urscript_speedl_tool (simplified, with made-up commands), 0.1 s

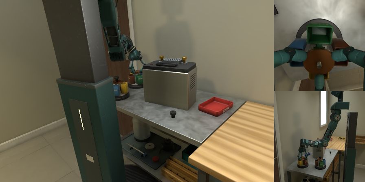R -37 364 1327, 0 100 0, -100 0 4, 49, tips 0 -33 141, 28 16 141, -29 16 141. Base. Camera 470, -3 36 93, 100 9 0

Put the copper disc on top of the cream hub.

speedl(in_tool([0.000, 0.000, 0.013, 0.00, 0.00, 0.00]), a=5)
rq_move(196)
set_thumb([0.000, 0.000, 0.000])
set_index([0.000, 0.000, 0.000])
set_middle([0.000, 0.000, 0.000])
set_base([0.000, 0.000, 0.00])
